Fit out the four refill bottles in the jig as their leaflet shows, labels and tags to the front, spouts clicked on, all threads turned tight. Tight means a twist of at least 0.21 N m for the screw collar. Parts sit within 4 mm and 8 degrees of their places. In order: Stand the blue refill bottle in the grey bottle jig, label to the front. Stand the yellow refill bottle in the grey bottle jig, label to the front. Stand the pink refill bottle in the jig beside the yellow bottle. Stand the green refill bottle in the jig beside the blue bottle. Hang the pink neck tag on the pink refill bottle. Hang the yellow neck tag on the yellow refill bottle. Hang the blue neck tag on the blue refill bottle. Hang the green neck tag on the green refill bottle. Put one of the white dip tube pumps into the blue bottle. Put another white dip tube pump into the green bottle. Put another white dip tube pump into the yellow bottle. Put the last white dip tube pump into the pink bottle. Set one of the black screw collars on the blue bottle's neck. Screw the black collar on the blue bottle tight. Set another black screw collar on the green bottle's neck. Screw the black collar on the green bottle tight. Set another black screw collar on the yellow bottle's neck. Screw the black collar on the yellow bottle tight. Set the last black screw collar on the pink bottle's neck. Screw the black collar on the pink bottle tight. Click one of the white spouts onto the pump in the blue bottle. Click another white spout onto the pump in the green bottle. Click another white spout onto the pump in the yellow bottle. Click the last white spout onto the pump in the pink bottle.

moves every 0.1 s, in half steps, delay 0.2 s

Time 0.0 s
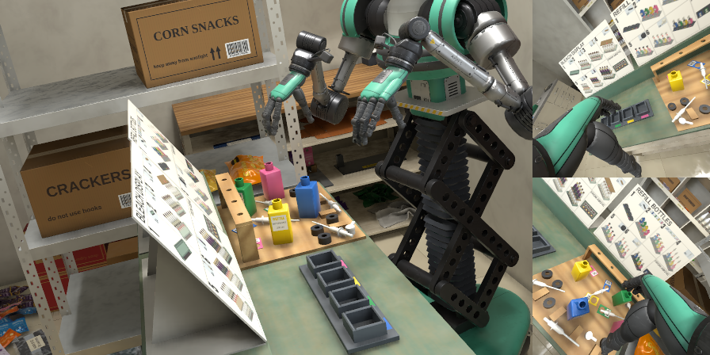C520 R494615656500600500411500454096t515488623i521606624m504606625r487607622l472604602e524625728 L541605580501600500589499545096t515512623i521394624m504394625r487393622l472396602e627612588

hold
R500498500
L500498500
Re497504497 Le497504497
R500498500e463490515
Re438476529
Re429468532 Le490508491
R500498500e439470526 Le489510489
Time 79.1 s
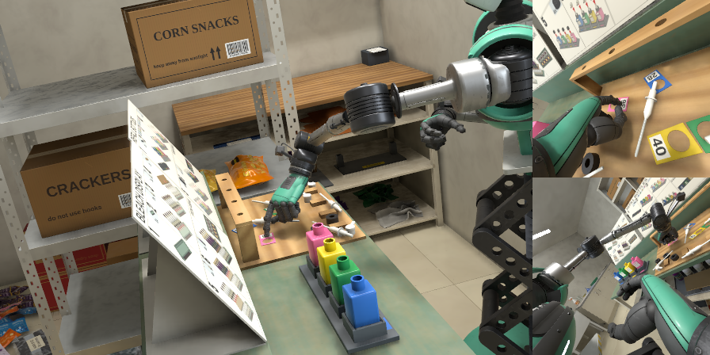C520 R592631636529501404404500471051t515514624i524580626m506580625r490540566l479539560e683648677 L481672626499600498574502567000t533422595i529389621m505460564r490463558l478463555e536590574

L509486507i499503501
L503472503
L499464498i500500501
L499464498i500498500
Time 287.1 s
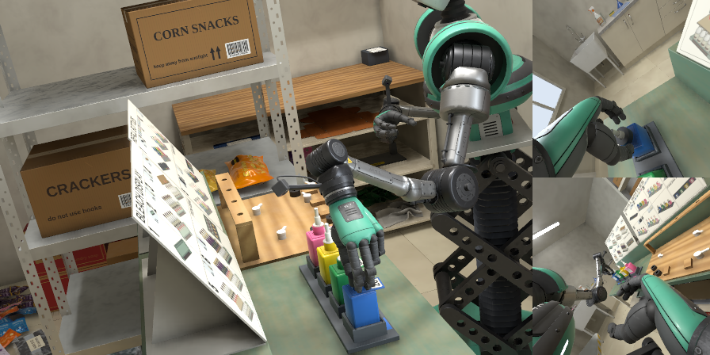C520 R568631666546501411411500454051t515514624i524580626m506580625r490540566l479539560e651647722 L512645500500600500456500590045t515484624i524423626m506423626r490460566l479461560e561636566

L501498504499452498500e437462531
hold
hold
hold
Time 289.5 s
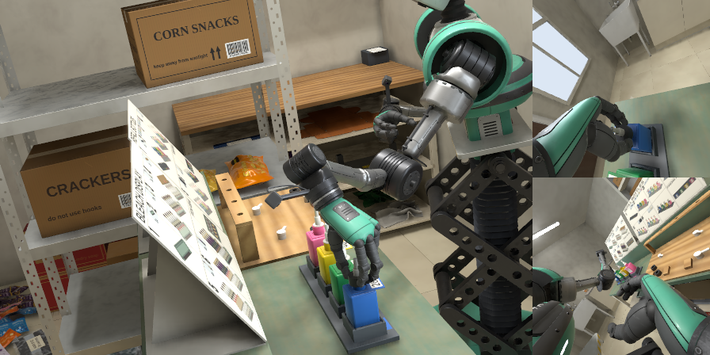C520 R568631666546501411411500454051t515514624i524580626m506580625r490540566l479539560e651647722 L512645502501600502441499581024t517475624i523437625m506435626r490460559l479461554e547633580

L505500496498610501500t500471490r499499499l500499499
L502502495498610501500
L502502495500610500500
L502504495500610500500r500499499l500499499
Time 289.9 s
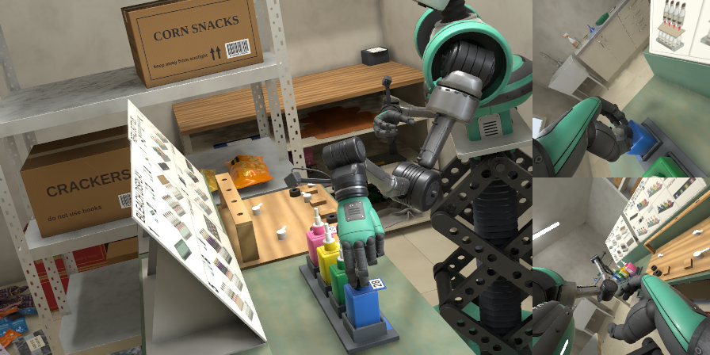C520 R568631666546501411411500454051t515514624i524580626m506580625r490540566l479539560e651647722 L512645502502600501522499598023t517474624i524437625m505435626r490459557l478459552e560643582

L503504497503610501500
L502506499503612501500
L500506500503612501500
L500506500503612501500t499471489r500499500e509460430
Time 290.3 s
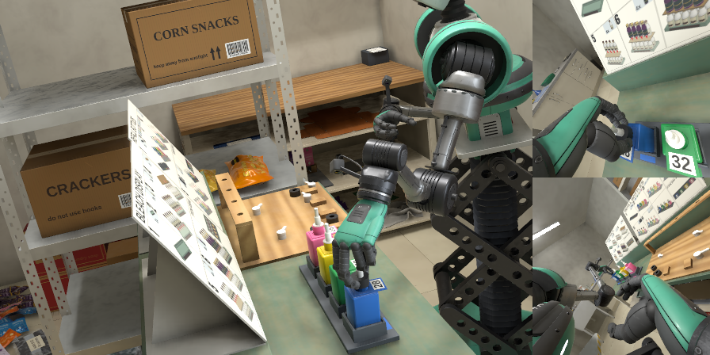C520 R568631666546501411411500454051t515514624i524580626m506580625r490540566l479539560e651647722 L512645501502600500578499563023t517474624i524437625m505435626r490458556l478458551e565643575

L499506498503612501500
L499504498503612501500e513438418
L497504499503612501500e534422407
L500504500502610499500e540406405
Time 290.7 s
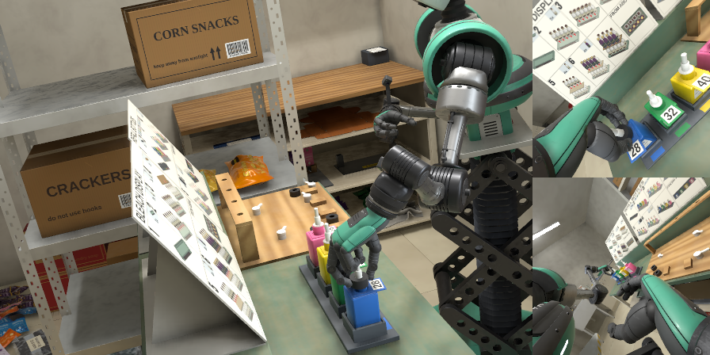C520 R568631666546501411411500454051t515514624i524580626m506580625r490540566l479539560e651647722 L512645502500600500599500490023t516474624i524437625m505435626r490457556l478458551e568636561

L504506500502590499500e528408424
L504506500503566501500t498471490e511428453
L504504499503536501500
hold
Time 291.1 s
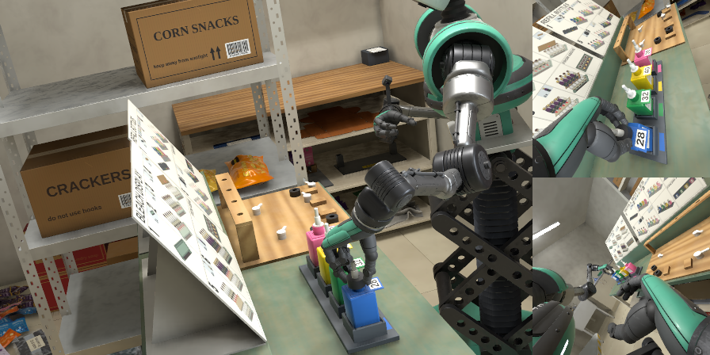C520 R568631666546501411411500454051t515514624i524580626m506580625r490540566l479539560e651647722 L512645502500600500567500426023t516474624i524437625m505435626r490457556l478458551e574619544

hold
hold
L502504499499502498500t500478493i499509497m500512495
L500504500499504498500t500492498i500503499m500504498e504490494
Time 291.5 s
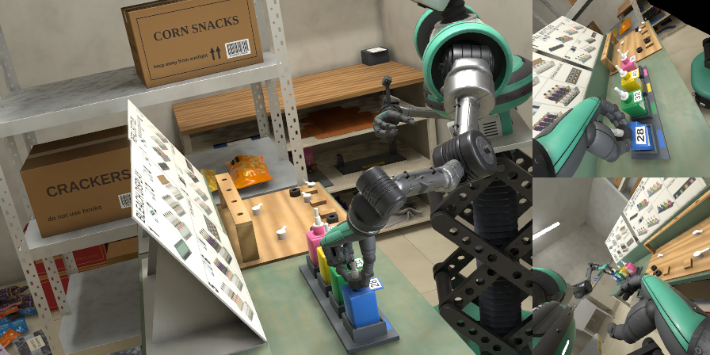C520 R568631666546501411411500454051t515514624i524580626m506580625r490540566l479539560e651648722 L513645502498600501555502416023t514474624i524438625m505434626r490457556l478458551e574614541

L499504498499506498500t500501500i500499500m500499500e505484491
L501504497500500500500t500501500i499499500e507490491
L502504499500480500500t500502500i499498500m500499500e527514498
L501504504500454500500t500502500i500498500m500498500
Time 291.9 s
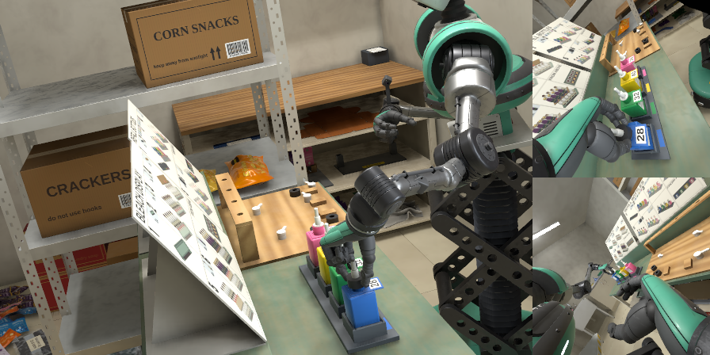C520 R568631666546501411411500454051t515514624i524580626m506580625r490540566l479539560e651647722 L513645502499600500552501415025t514475624i524437625m505433626r490457556l478458551e575612540

L501502504499422498500t500505500i500494500m500495500r500501501l500501501
L501500504500396500500t501509500i500489500m500490500r500502504
L501498502500382500500t501506500m501493500r500501503l501502505
L499498503500380500500t501503500r500501507l501501503
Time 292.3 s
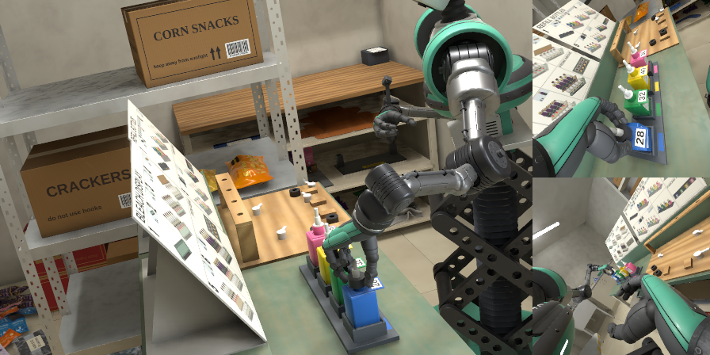C520 R568631666546501411411500454051t515514624i524580626m506580625r490540566l479539560e651647722 L513646502499600500574500433031t514478624i524433625m505430626r490457556l478458551e582620542

L496498501500382500500l501501506
L494500500498382501500t500499500i500499500
L494500500497382499500r500500502l500501504
L493498498499382498500r500500502l500500502
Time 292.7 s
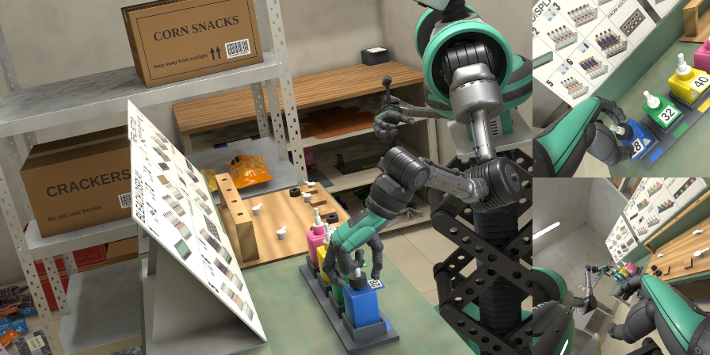C520 R568631666546501411411500454051t515514624i524580626m506580625r490540566l479539560e651647722 L513646502501600500600499509045t515484624i524424625m506423626r490459563l479460555e590636553

L495498498500382500500l500500501
L496498495498382501500
L496498495497382499500
L496498495499384498500
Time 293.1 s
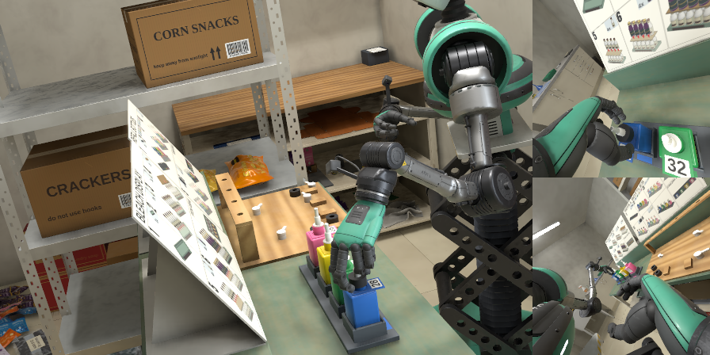C520 R568631666546501411411500454051t515514624i524580626m506580625r490540566l479539560e651647722 L512646502502600501560498580045t515483624i524423625m506423626r490459566l479461559e588641559

L499498496499396498500
L501498497499408498500
L504496494499418498500e411478531
L505496496499428498500e399480555
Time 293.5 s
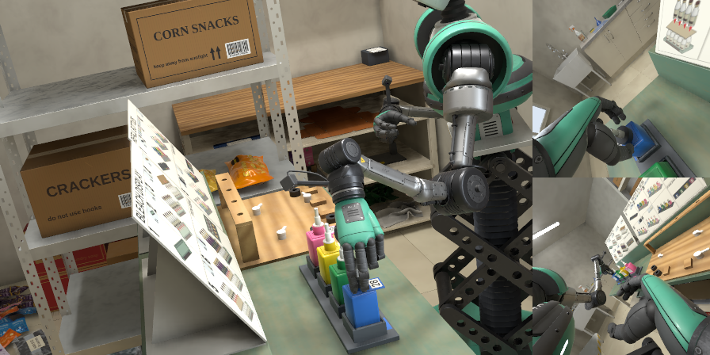C520 R568631666546501411411500454051t515514624i524580626m506580625r490540566l479539560e651647722 L512646501500600501478499598045t515483624i524423625m506423626r490459566l479461559e571637562

L503498501499442498500e409478558
L500498504499466496500
hold
hold
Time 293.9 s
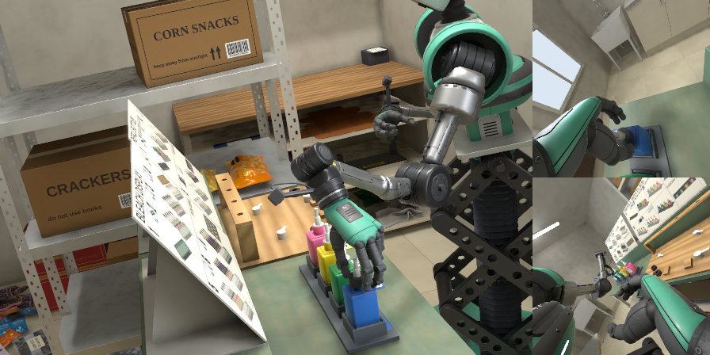C520 R568631666546501411411500454051t515514624i524580626m506580625r490540566l479539560e651648722 L512645501500600501436499577045t515483624i524423625m506423626r490459566l478461559e554634571

L502498499500500500500
Lm500501499
L499500503502498499500t500495500i500504500m500506499e492498507
L497502508503496501500e484496515
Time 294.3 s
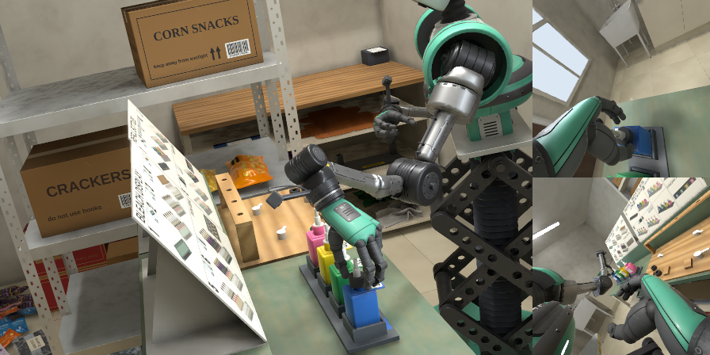C520 R568631666546501411411500454051t515514624i524580626m506580625r490540566l479539560e651648722 L513645501501600501435500576045t515483624i524423625m506423626r490459566l478461559e554633570

L495502509503496501500i500504500e486496514
Lt500496500i500504500m500504500
Li500504500m500504500
Lt500496500i500504500m500504500
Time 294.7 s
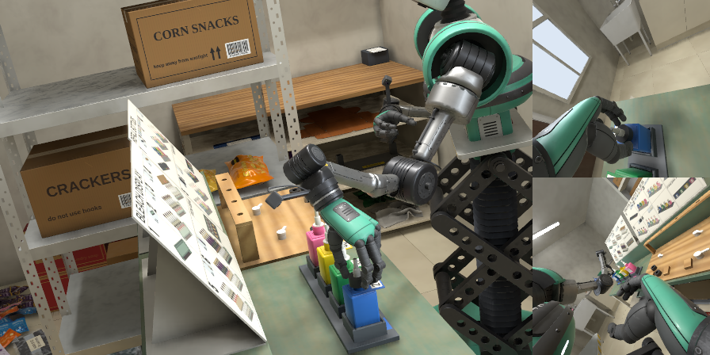C520 R568631666546501411411500454051t515514624i524580626m506580625r490540566l479539560e651647722 L512645502501600502433499574036t515479624i524427625m506429625r490459566l478461559e552633572

Lt500496500i500504500m500504500
Lt500501500i500504500m500499500
Li500504500
Li500504500e494498507
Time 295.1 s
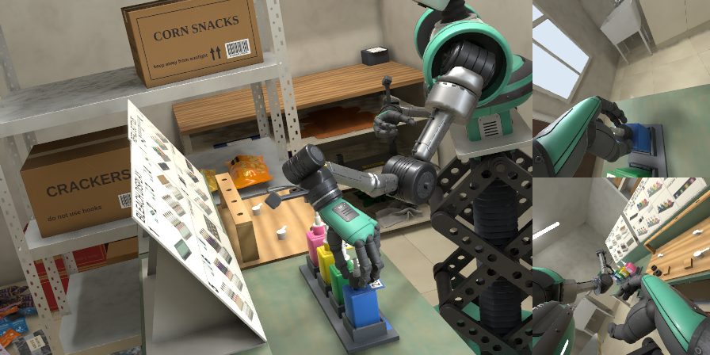C520 R568631666546501411411500454051t515514624i524580626m506580625r490540566l479539560e651647722 L512645502501600502433499574029t515476624i524432625m506432625r490459566l478461559e552633573

L502502499i500504500
Li500502500
Lt501488498i499503499m500504499r500500499l500500499
Lt501481496i499506498m500508498r500500497l501500497
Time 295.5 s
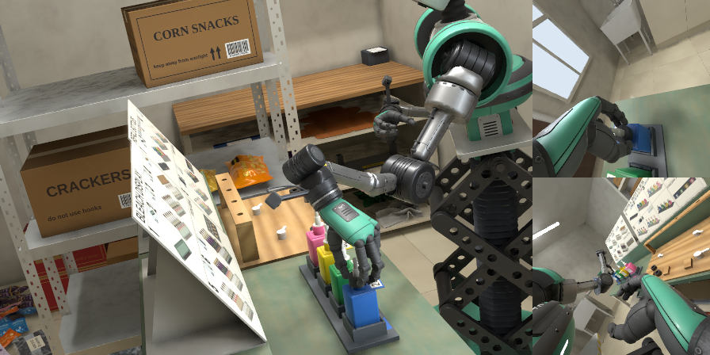C520 R568631666546501411411500454051t515514624i524580626m506580625r490540566l479539560e651647722 L512645502501600502433499574029t515478624i524436625m506431625r490459566l478461559e551632573

L500502500500512500500t501486497i499505498m500506498
L503500501500534500500t501486497i499508498m499507498r500500497
L504500500500562500500t501483495i499510497m499508497r500500497l501500498
L504500499500590500500t501480494i499511497m499509497l500500498
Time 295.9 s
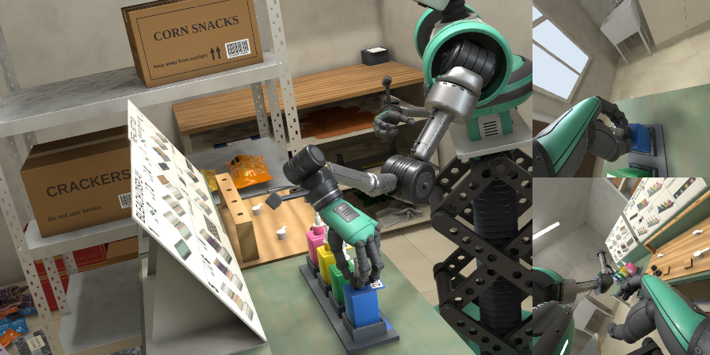C520 R568631666546501411411500454051t515514624i524580626m506580625r490540566l479539560e651647722 L512646502501600502437499578025t515474624i524436625m507433625r490459563l479461557e553635574

L503500497498606501500t501477493i498512496m500510497r500500497l500500498
L503500497498610501500t501475492i498513496m500511496r500500497l500500498
L503500497498610501500t501473490i497514495m500513495l500499498
L503502497500612500500r500499497l500499498
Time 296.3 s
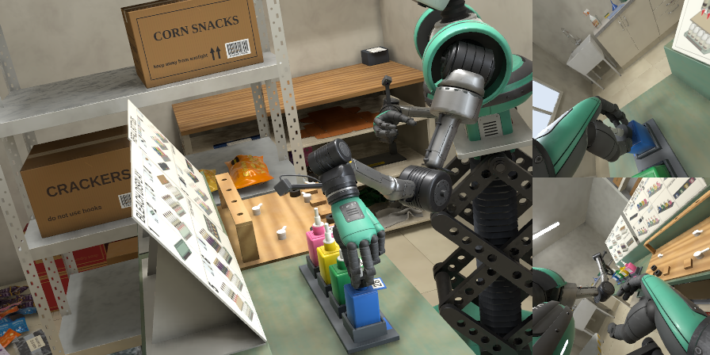C520 R568631666546501411411500454051t515514624i524580626m506580625r490540566l479539560e651647722 L512646502501600502485499599023t516474624i524437625m506433625r490460561l479461555e562642575

L503502497500612500500l500499498
L503504497500612500500
L501506497500612500500
L499506498502612499500t500474491r499499499l500499499
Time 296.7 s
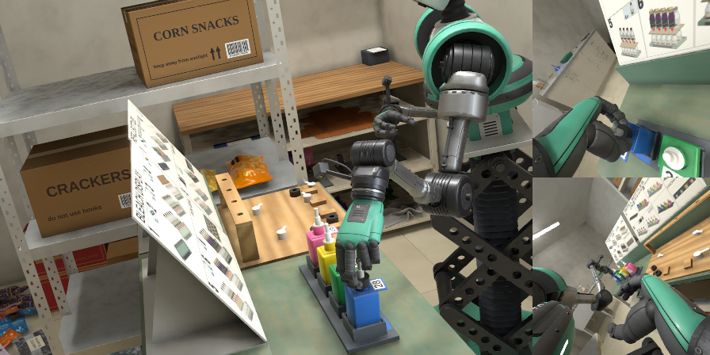C520 R568631666546501411411500454051t515514624i524580626m506580625r490540566l479539560e651647722 L513646502501600500559499581023t516473624i524437625m505433625r490459557l479460552e573645572

L499506498503612501500
L499504498503612501500
L500504500503600501500
L501504502503580501500
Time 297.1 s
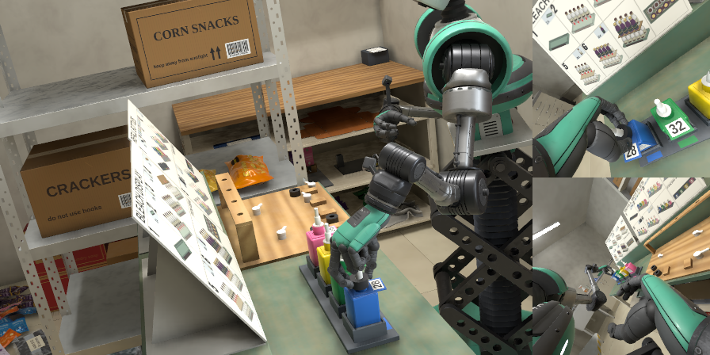C520 R568631666546501411411500454051t515514624i524580626m506580625r490540566l479539560e651647722 L513646502501600500599499516023t517473624i523437625m505434625r490458556l478459551e577640561

L501504502503550501500t498473491r500499500
hold
hold
L502504499499504498500e506496493
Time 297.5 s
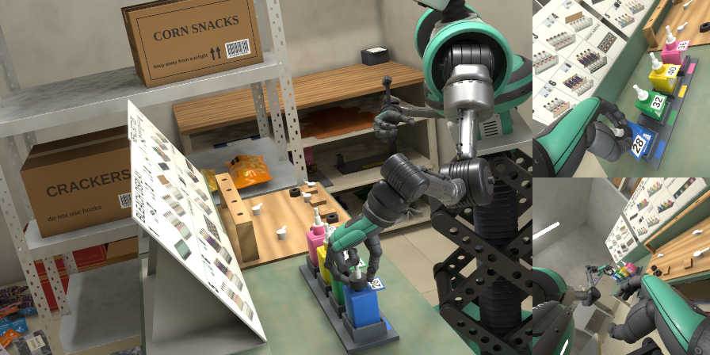C520 R568631666546501411411500454051t515514624i524580626m506580625r490540566l479539560e651647722 L513645502499600500592501461022t518473624i523437625m505434624r490458556l478458551e577631551

L500506500499520498500t495473490e515482479
L498508501501536497500e520462464
L500508500501544497500e518450458
L502506499502544499500e513450463
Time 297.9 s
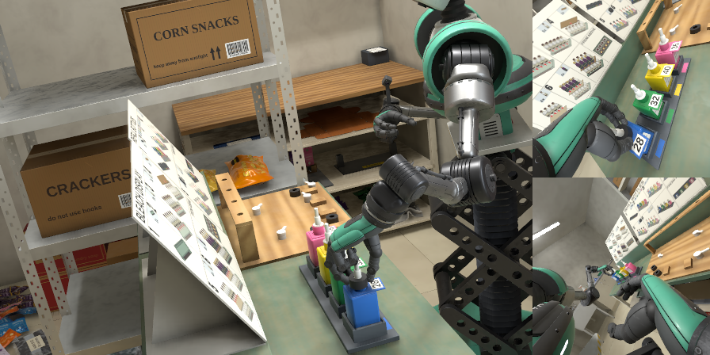C520 R568631666546501411411500454051t515514624i524580626m506580625r490540566l479539560e651647722 L513646502499600500588500452022t518473624i523437625m505434624r490457556l478458551e579627547

L501506497502530499500t492474490m501511496
L501506497
Lt489474491
hold
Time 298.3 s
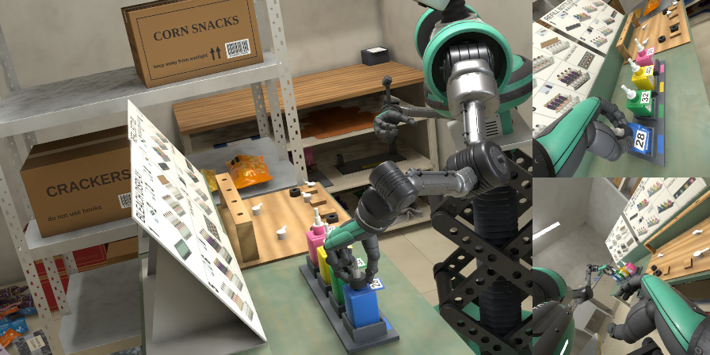C520 R568631666546501411411500454051t515514624i524580626m506580625r490540566l479539560e651648722 L513646502500600500574501433022t521472624i523437625m505435624r490457556l478458551e581620543

hold
Lt494487496i499508498m501506498
L499508498t500500499i500501500m500501500
Lt500501500i500499500m500499500
L501506497t499501500i500498500m500498500
Lt498501500i500498500m500497500
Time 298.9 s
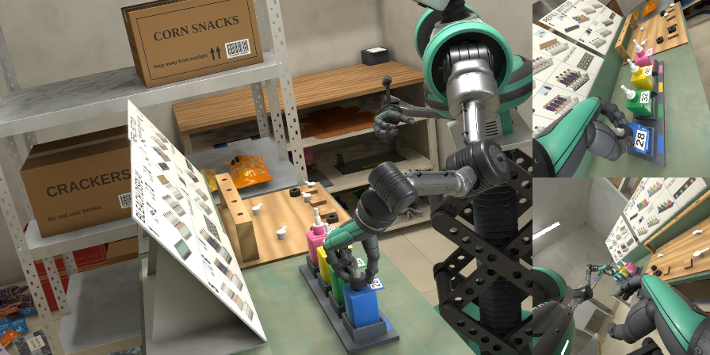C520 R568631666546501411411500454051t515514624i524580626m506580625r490540566l479539560e651648722 L513646502499600500574501433023t522473624i523436625m506435624r490457556l478458551e581620542

Lt499502500i500497500m500497500
L500492500t497508500i500490500m500490500r500501502l500501503e507494497
L501480502500496500500t495514500i500485500m500486501r500502506e512490491
L500460504500490500500i500486500m501487501r500501505l501502506e516490492
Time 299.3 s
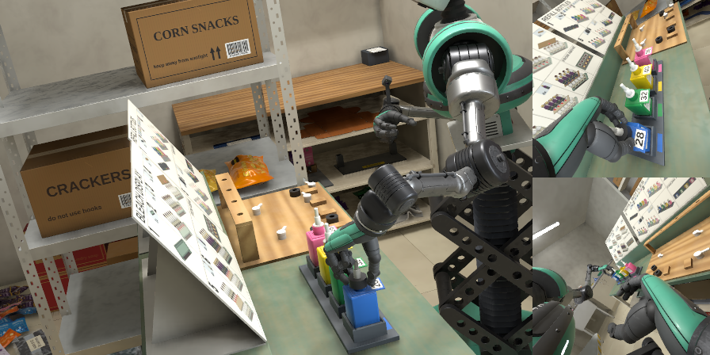C520 R568631666546501411411500454051t515514624i524580626m506580625r490540566l479539560e651648722 L513647502500600501573501432029t521476624i523433625m505431624r490457556l478458551e581620542

L499444509500482500500m501493501r500501503l500501504e517494493
L496434527498472501500t498503500r500500502l500500503e527508498
L493438552500462500500r500500502l500500502e533526508
L490456584500456500500r500500502e533548524
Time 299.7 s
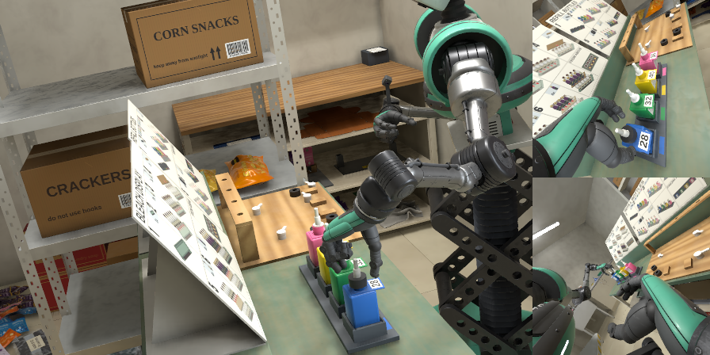C520 R568631666546501411411500454051t515514624i524580626m506580625r490540566l479539560e651648722 L513638503500600500579500439057t516489624i523417625m506417626r490459562l478460556e585619541

L488474606501454502500r500500502
L486490622501452502500r500500502l501500501
L484496629502452499500l501500501
L483500631502454499500
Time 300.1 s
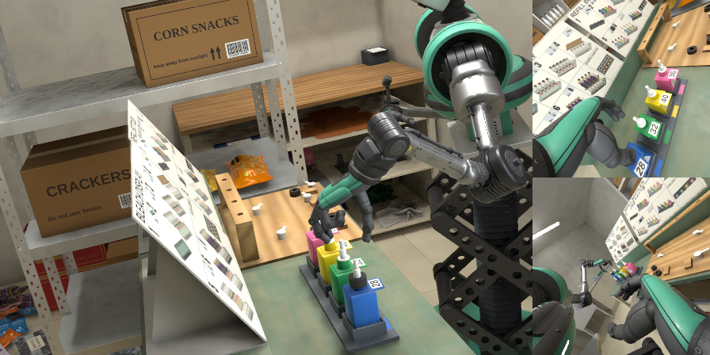C520 R568631666546501411411500454051t515514624i524580626m506580625r490540566l479539560e651648722 L511631517500600499592499462058t515490624i523417625m506417626r490459564l478461558e590627545

L483498631503454501500r500501501l500500501
L483498631501454502500
L484498629500452500500
L484502627502452499500
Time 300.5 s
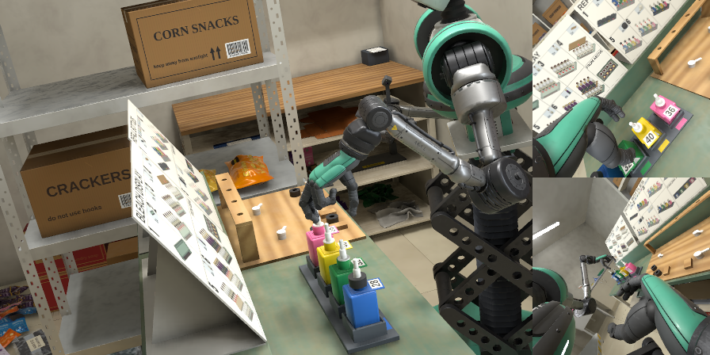C520 R568631666546501411411500454051t515514624i524580626m506580625r490540566l479539560e651648722 L507630546501600499600499499058t515490624i523417625m506417626r490460566l479461559e593637553

L483506625503452501500
L478522618501454502500
L475540611501454502500
L481562604501454502500
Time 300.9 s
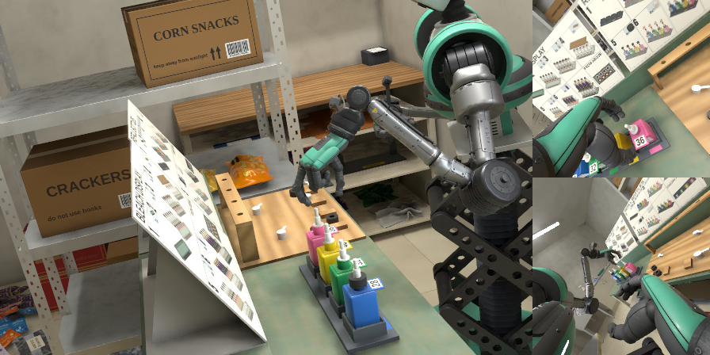C520 R568631666546501411411500454051t515514624i524580626m506580625r490540566l479539560e651648722 L504631569501600499596499528058t515490624i523417625m506417626r490460566l478461560e588637554

L491574598503454501500
L496574588503460501500e456502524
L494566578503466501500e437450477
L492562566503470501500e420410456
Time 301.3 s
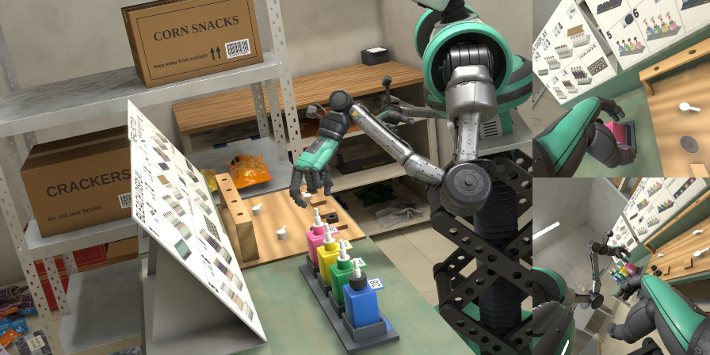C520 R568631666546501411411500454051t515514624i524580626m506580625r490540566l479539560e651648722 L500643592501600498579501561058t515490624i523417625m506417626r490460566l478461560e575638560

L493564559502470499500e410408473
L494562556504470499500e412424500
L495552547503474497500e429448515
L496536534502482499500e452468519
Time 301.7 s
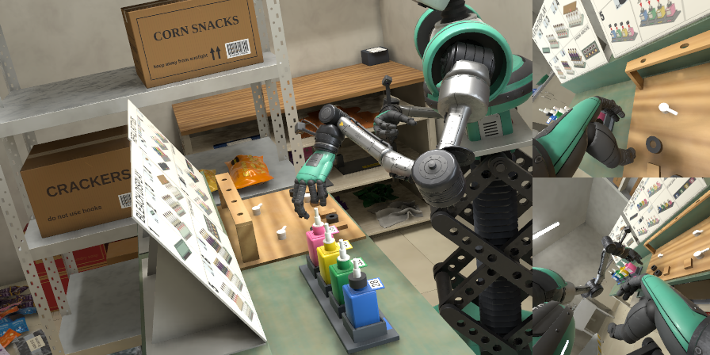C520 R568631666546501411411500454051t515514624i524580626m506580625r490540566l479539560e651647722 L498654604499600498566502575058t515490624i523417625m506417626r490460566l478461560e562625555

L498518518502490499500e477484511
hold
hold
hold
